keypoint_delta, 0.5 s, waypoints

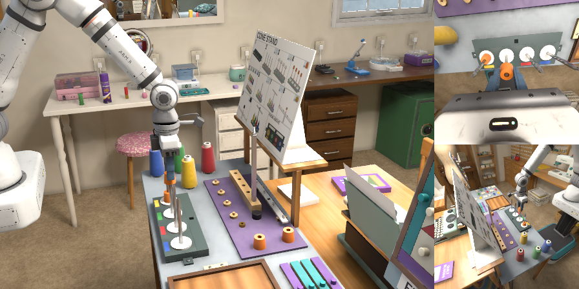R -148 514 1030, -2 100 0, 25 0 -97, 29. Camera 671, -1 39 92, 100 3 0

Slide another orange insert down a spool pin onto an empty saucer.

R543559512423483475421483484
